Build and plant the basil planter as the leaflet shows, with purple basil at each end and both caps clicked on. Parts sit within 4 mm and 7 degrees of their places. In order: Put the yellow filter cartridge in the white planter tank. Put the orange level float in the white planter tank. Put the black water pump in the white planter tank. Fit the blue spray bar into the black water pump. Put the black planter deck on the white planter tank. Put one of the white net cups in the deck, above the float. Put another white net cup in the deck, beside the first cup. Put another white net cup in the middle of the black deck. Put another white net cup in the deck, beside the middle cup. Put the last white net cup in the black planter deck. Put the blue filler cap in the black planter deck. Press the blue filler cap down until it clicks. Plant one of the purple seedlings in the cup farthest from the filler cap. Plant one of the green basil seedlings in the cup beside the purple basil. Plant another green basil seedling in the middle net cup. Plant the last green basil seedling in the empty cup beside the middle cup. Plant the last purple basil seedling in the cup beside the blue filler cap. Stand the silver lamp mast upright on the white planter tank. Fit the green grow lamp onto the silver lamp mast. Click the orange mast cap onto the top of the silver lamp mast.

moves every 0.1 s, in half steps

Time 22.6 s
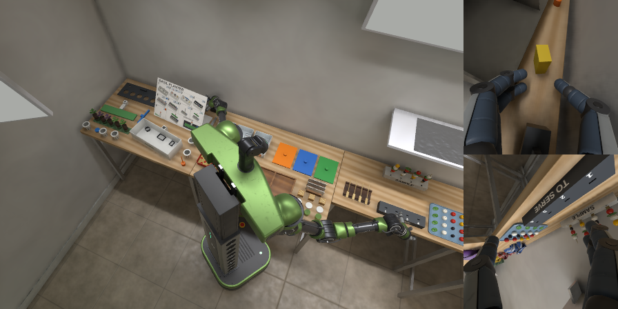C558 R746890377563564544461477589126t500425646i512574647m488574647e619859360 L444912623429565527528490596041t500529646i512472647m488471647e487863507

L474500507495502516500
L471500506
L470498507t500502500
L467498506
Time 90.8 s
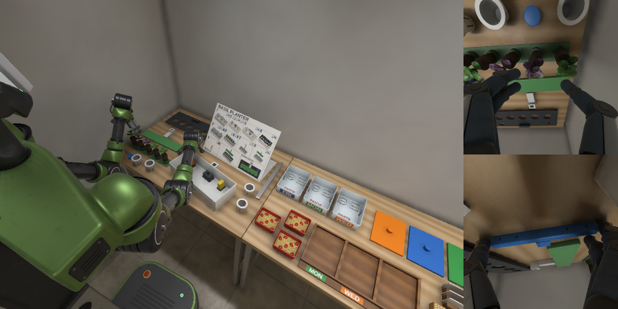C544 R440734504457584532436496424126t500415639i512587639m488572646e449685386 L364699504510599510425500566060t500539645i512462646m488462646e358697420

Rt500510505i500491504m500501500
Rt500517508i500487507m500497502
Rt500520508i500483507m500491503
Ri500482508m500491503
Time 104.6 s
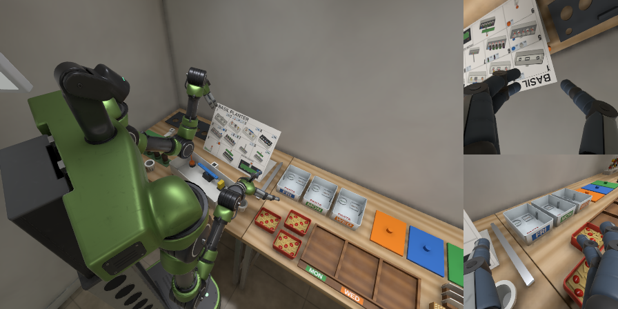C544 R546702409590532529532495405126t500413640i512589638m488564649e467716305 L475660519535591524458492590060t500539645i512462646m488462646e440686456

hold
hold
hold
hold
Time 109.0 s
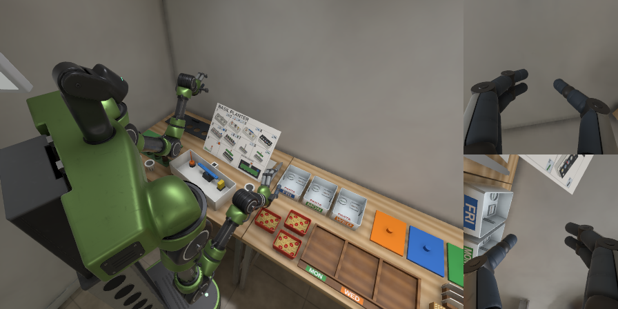C544 R554690409554506584459414532073t500454646i512545647m488544647e469717311 L460656570531513594484598492038t500528645i512473647m488473646e424691460

R512490496457478483500 L473514523491466464500
R512490496457478483500 L474516522491466464500
R513490497457478483500 L473516521491466464500
R513490497455476484500 L473518521489464463500
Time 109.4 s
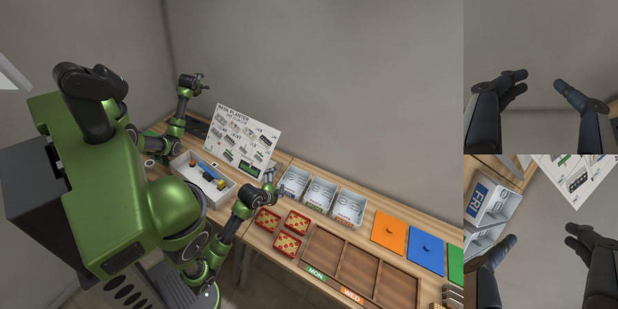C544 R556689409544522587447428545073t500454646i512545647m488544647e475717318 L456659574515514598505599486038t500528645i512473647m488473646e423690460

R513490497456476486500 L473520521489464463500
R512490499455476487500 L473522518489464463500
R512492499456476488500 L474524515489466466500
R513492497456474488500 L474524515489466466500
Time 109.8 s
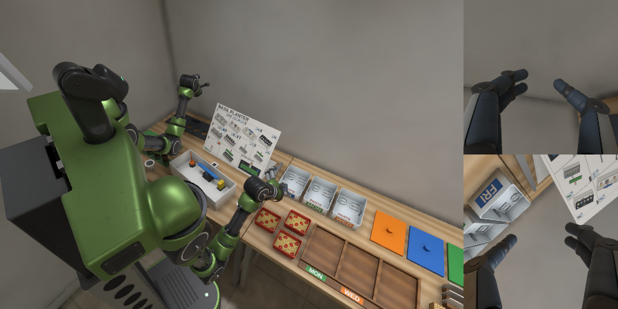C544 R558688410535540584436445553073t500454646i512545647m488544647e482715326 L451663577499518598528595483038t500528645i512473647m488473646e423689461

R513492497457474490500 L475526514489466466500
R514490499456474491500 L477528513489464466500
R514490499456474491500 L477528510489464466500
R514492499457474493500 L477530510489464466500
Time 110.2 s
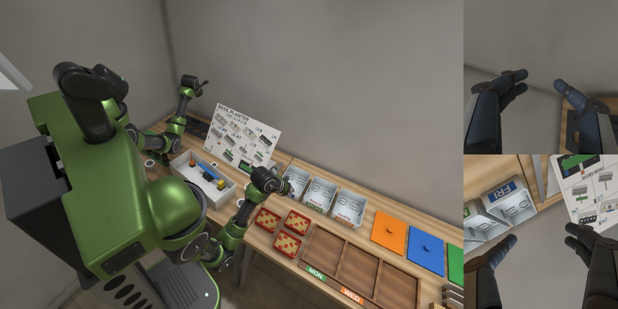C544 R560687410526558577426461554073t500454646i512545647m488544647e491713334 L447668580484526595548586485038t500528645i512473647m488473646e423688463

R513492500457472493500 L478530507488464464500
R513492500456472496500 L479532506488464464500
R513492500456470496500 L481530505486464465500
R514492499458470497500 L481534502487466467500
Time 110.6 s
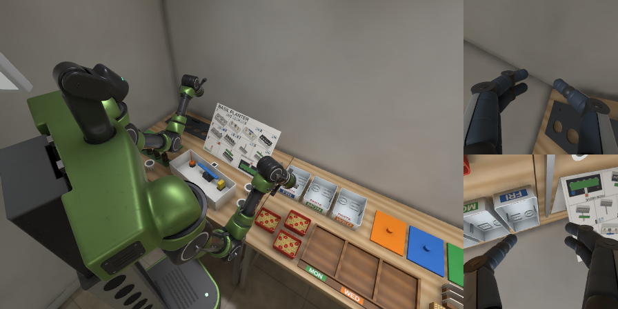C544 R562687410517575564416476549073t500454646i512545647m488544647e499708342 L443673581472537589566574490038t500528645i512473647m488473646e423686464

R514494499458470497500 L483534501487466467500
R514494499457470500500 L483534501487464467500
R516494501457470500500 L484534499486464465500
R514494502458470502500 L486534498486464465500
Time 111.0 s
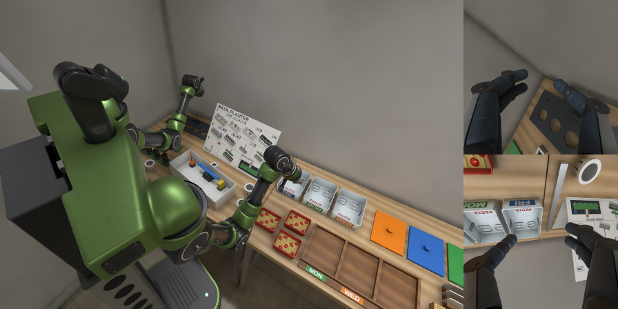C544 R564686410507588547409487539073t500454646i512545647m488544647e506703350 L441680582463549579580560499038t500528645i512473647m488473646e423685466

R514494502458470502500 L488536497485464467500
R513496500461468502500 L489536496486464468500
R513496500462470503500 L490536493486464468500
R512496499468474504500 L491536492486464468500
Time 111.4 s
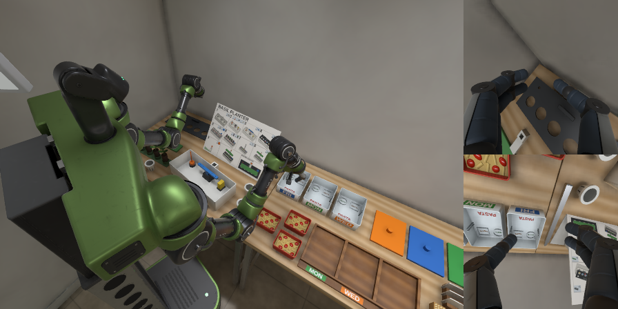C544 R566686410500596528404492525073t500454646i512545647m488544647e511697356 L439686581459562567588546512038t500528645i512473647m488473646e423683468

R510496500475480504500 L491536492486464468500
R506498498486488501500 L493538490485464467500
R503498498493494500500 L494536489485464467500
L497536490485464467500
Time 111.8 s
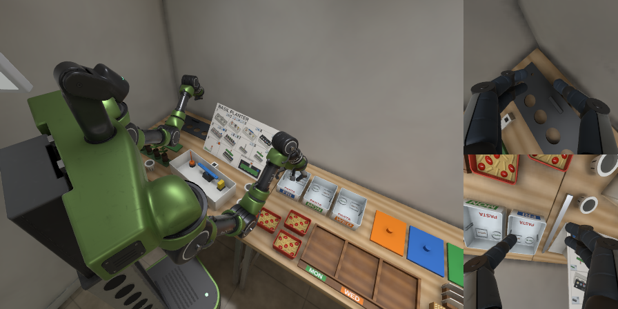C544 R567686410497598519402493519073t500454646i512545647m488544647e513694360 L438693580459575553591531527038t500528645i512473647m488473646e422681470

L499536488486464468500
L500536487486464468500
L500536487484462469500
L502534486484462469500
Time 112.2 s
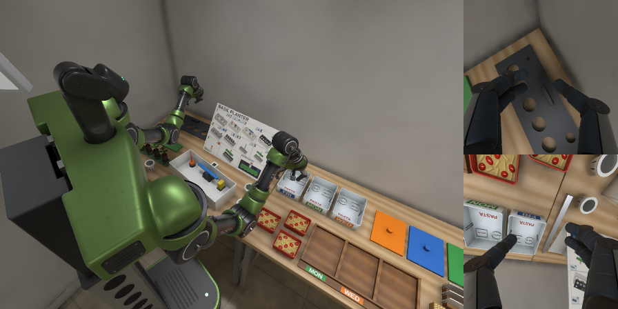C544 R567686410497598519402493519073t500454646i512545647m488544647e513694360 L438699578464585538588518543038t500528645i512473647m488473646e421680471

L503534485483464468500
L503532485483464468500
L503532485483464468500
L506532485484464469500
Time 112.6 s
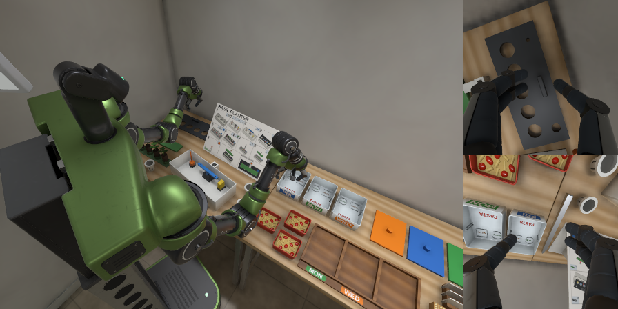C544 R567686410497598519402493519073t500454646i512545647m488544647e513694360 L439705576473594523580508559038t500528645i512473647m488473646e419678473

L508532484484462469500
L508530484484462469500
L511530484484464469500
L511528484483464471500
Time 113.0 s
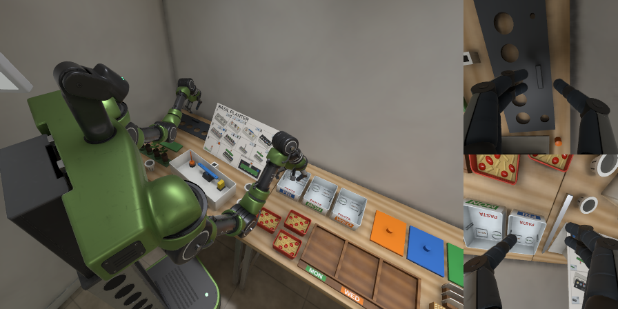C544 R567686410497598519402493519073t500454646i512545647m488544647e513694360 L441711574486599510568502573038t500528645i512473647m488473646e418678473

L509526486484466472500
L507520487486470475500
L507516490490478480500
L506510491493486488500
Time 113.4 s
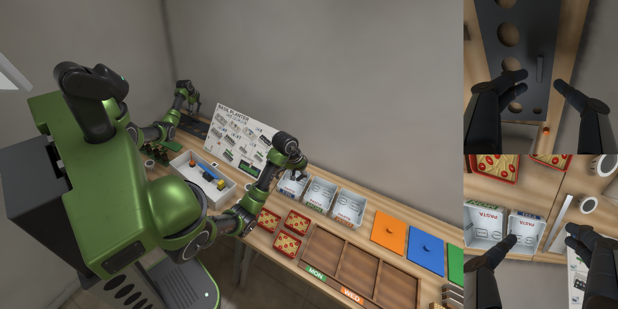C544 R567686410497598519402493519073t500454646i512545647m488544647e513694360 L442714572498600501556500583038t500528645i512473647m488473646e416678474

hold
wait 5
R499500496
hold
hold
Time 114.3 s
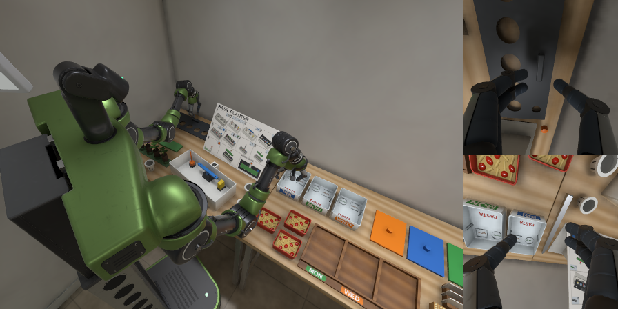C544 R567686410497598519402493519073t500454646i512545647m488544647e513694360 L442715572500600500554500584038t500528645i512473647m488473646e416678474

L498516497
R500500497 L496538495
L494560495
L495568496
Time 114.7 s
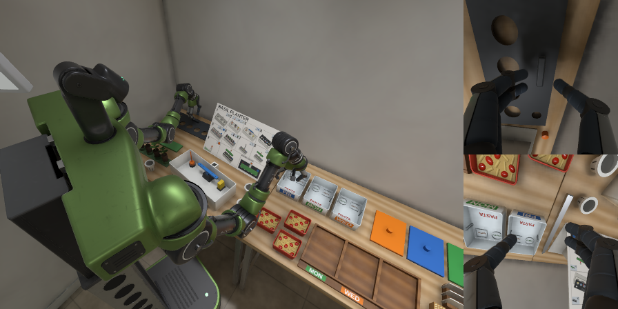C544 R567686410497598519402493519073t500454646i512545647m488544647e513694360 L442721571500600500554500584038t500528645i512473647m488473646e416679473

L498562497
L499550496
L499532496
hold
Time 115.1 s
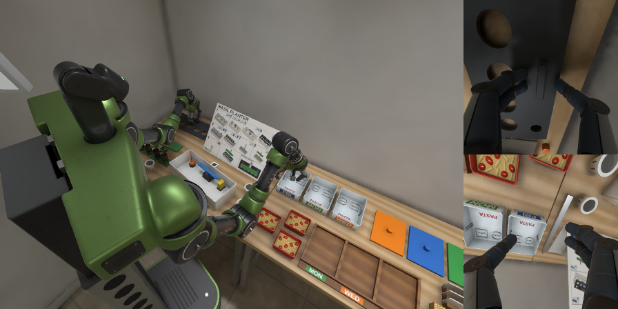C544 R567686410497598519402493519073t500454646i512545647m488544647e513694360 L442729571500600500554500584038t500528645i512473647m488473646e415680472

hold
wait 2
Lt500496500i500505500m500504500
hold
Lt500496500m500504500
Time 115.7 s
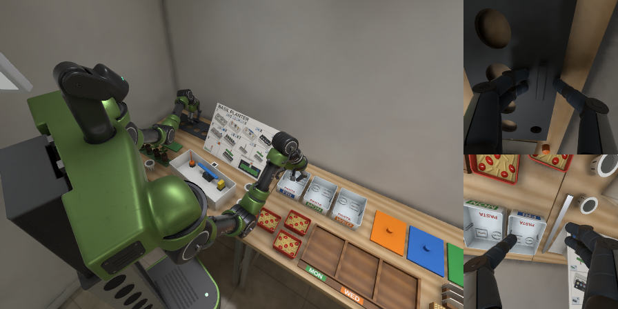C544 R567686410497598519402493519073t500454646i512545647m488544647e513694360 L442730571500600500554500584034t500526645i512475647m488475646e415681472

Lt500496500i500505500m500504500
Lt500496500i500505500m500504500
Lt500496500i500505500m500504500
Lt500496500i500505500m500504500
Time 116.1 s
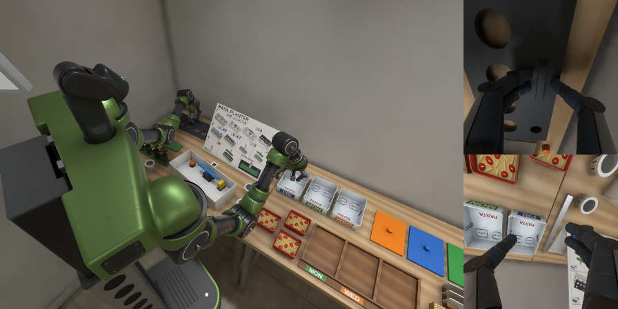C544 R567686410497598519402493519073t500454646i512545647m488544647e513694360 L442730571500600500554500584025t500522645i512481646m488479646e415681472

Lt500496500i500505500m500504500
Lt500496500i500505500m500504500
Lt500496500i500505500m500504500
Lt500496500i500505500m500504500
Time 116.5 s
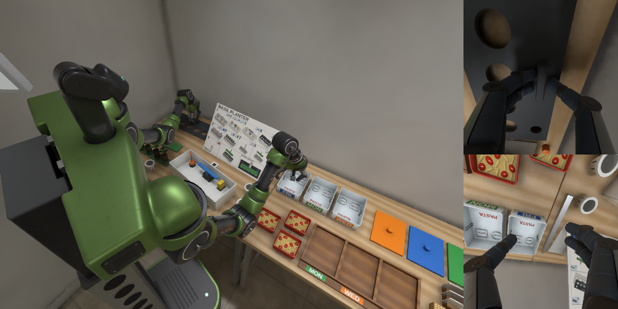C544 R567686410497598519402493519073t500454646i512545647m488544647e513694360 L442730571500600500554500584016t500517645i512486646m488484646e415681472

Lt500496500i500505500m500504500
Lt500498500i500499500m500504500
Lt500501500i500499500m500504500
Lm500504500
Lt500490496i500510496m500507497
Lt500479490i500518492m500514493
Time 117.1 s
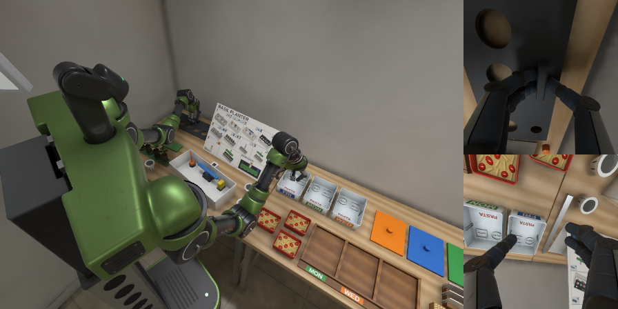C544 R567686410497598519402493519073t500454646i512545647m488544647e513694360 L442730571500600500554500584011t500516645i512487646m488488647e415681472

Lt500471484i500523489m500520489
Lt500473485m500520490
Lt500474486
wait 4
L500496497
hold
hold
L500480497
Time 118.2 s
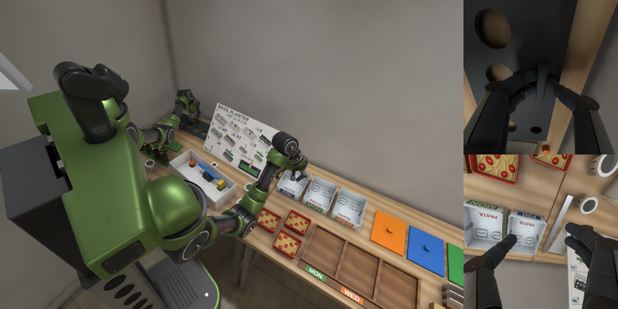C544 R567686410497598519402493519073t500454646i512545647m488544647e513694360 L442730571500600500554501584008t500514644i512489646m488489646e415681472

L500464497
L500438497501506502500
L499416496501512504500
L499392488497522510500t500476487i500523489m500521489
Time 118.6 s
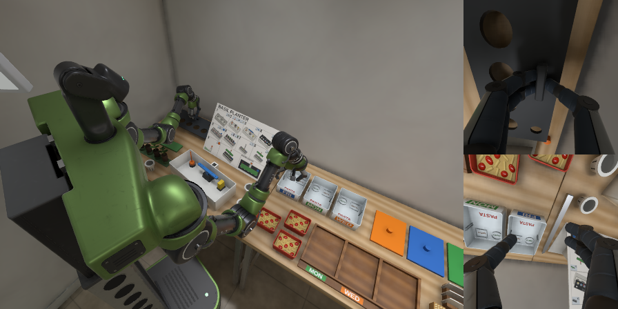C544 R567686410497598519402493519073t500454646i512545647m488544647e513694359 L442721571499600500557501582008t500513644i512488646m488488646e415680472

L498376481495530514500
L494368469495538516500
L490368454496540518500
L486376435497542520500
